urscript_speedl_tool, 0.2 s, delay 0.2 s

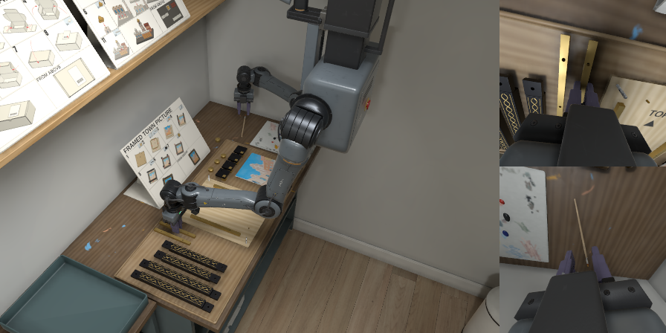R -6 1278 1802, 0 100 -1, -100 0 9, 35. L -262 1349 1102, 0 100 0, 43 0 90, 11. Base. Camera 1370, 1 68 74, 100 -2 0

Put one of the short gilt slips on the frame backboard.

speedl(in_tool([0.000, 0.000, 0.000, 0.00, 0.00, 0.00]), a=5) # right
rq_move(160) # right
speedl(in_tool([0.001, 0.013, -0.144, 0.00, 0.00, 0.05]), a=5) # left
rq_move(255) # left
set_base([0.000, 0.000, 0.00])
